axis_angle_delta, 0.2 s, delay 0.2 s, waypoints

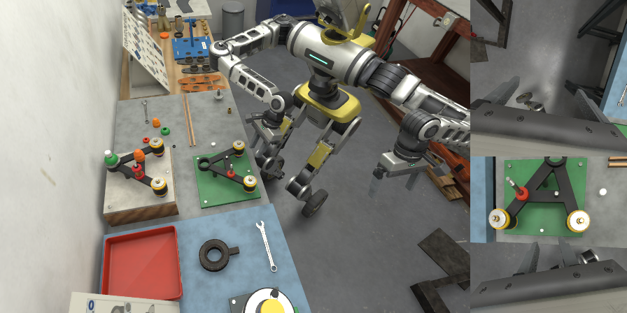R 413 22 101, 32 -9 -94, -27 -96 0, 38. L 303 434 208, 13 22 -97, 87 -50 0, 110. Base. Camera 914 416 836, -45 -45 -78, -73 68 3

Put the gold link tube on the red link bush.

right position: -2.0 -3.6 1.0; rotation: -0.16 -0.88 -0.44 0.5; gripper: 3.3
left position: 0.1 0.0 0.0; rotation: 0.11 -0.51 -0.85 0.5
base: 0.0 0.0 0.0
